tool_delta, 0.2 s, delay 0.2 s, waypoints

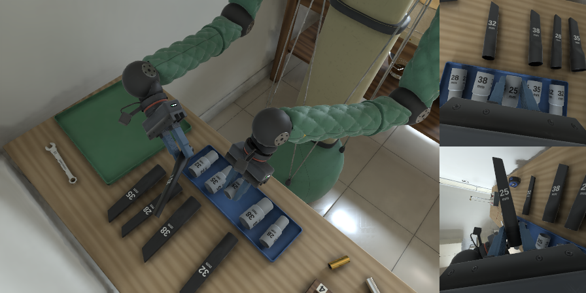R -61 648 403, 51 42 -75, -59 81 6, 28. L 61 749 363, -36 87 -33, -66 1 75, 29. Camera 837, 3 83 55, 100 -4 0

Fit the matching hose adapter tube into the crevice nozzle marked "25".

R500500500499500500472 L523517450474502559490
